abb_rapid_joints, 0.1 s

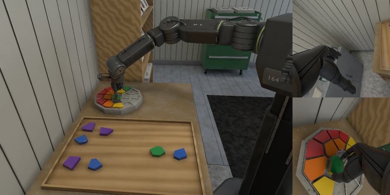R joints 90 79 -119 69 72 -73 116, 385 -671 67, 6 13 -99, -47 -87 -14, 27, tips 12 12 104, 13 65 105, 6 37 53, -9 35 47, -18 35 43. L joints 154 29 -113 120 107 -71 84, 409 43 439, 0 0 -100, -100 0 0, 81, tips 13 10 103, 18 -89 104, 3 -90 105, -11 -90 102, -24 -88 86. Torso joints 763. Base. Camera 838 131 586, -54 -67 -51, -77 64 -1
T_ROB_R: MoveAbsJ [90.3,79.3,-119.4,68.5,72.3,-73.1,116.2], vmax, fine, tool0;
T_ROB_R: g_MoveTo 26.8;
T_ROB_R: Set_thumb [12.1,11.5,104.4];
T_ROB_R: Set_index [12.6,64.6,105.3];
T_ROB_R: Set_middle [5.7,37.3,53.0];
T_ROB_R: Set_ring [-8.5,35.5,46.9];
T_ROB_R: Set_little [-18.3,34.9,42.8];
T_ROB_L: MoveAbsJ [154.5,29.3,-113.3,120.4,106.5,-70.6,83.7], vmax, fine, tool0;
T_ROB_L: g_MoveTo 80.6;
T_ROB_L: Set_thumb [12.6,10.4,103.3];
T_ROB_L: Set_index [17.7,-89.0,104.3];
T_ROB_L: Set_middle [3.3,-89.5,105.2];
T_ROB_L: Set_ring [-10.5,-90.1,102.1];
T_ROB_L: Set_little [-23.7,-87.9,85.7];
Set_torso [762.9];
Set_base [0.0,0.0,0.0];

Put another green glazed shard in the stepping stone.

T_ROB_R: MoveAbsJ [89.8,78.8,-119.6,68.0,72.6,-72.9,116.5], vmax, fine, tool0;
T_ROB_R: g_MoveTo 11.7;
T_ROB_R: Set_thumb [13.4,26.3,102.4];
T_ROB_R: Set_index [14.4,50.0,102.4];
T_ROB_R: Set_ring [-8.8,34.8,47.4];
T_ROB_R: Set_little [-18.0,34.9,42.7];
Set_base [0.0,-0.2,0.0];
